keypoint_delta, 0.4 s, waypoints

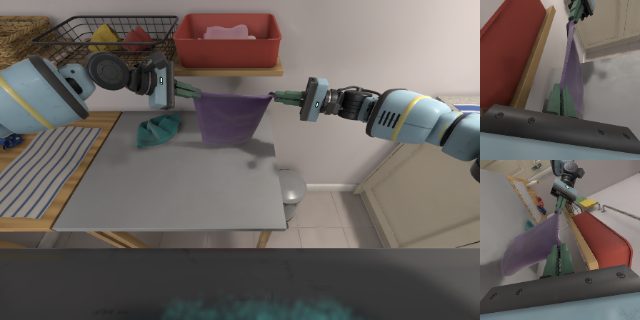R 114 315 481, -98 1 20, 3 -98 18, 4. L -127 300 475, 71 54 46, 1 64 -76, 3. Base. Head 0 52. Camera 580, 0 79 61, 100 0 0

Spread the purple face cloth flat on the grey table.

R499527481503507505501516504 L501534484499497504499503497 B500500500 E500500
